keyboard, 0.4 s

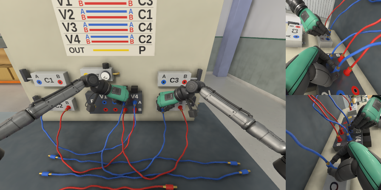R 104 362 522, 2 85 52, -100 0 4, 2, tips 14 34 124, 16 57 126, 7 45 62, -10 43 55, -22 42 50. L -99 332 535, 2 81 59, -100 0 4, 1, tips 16 -36 124, 16 -58 126, 7 -45 63, -11 -43 55, -22 -42 50. Base. Head 0 22. Camera 502, 0 46 89, 100 0 0

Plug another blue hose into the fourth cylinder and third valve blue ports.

R> a1 f2 w8 x2 L> x1
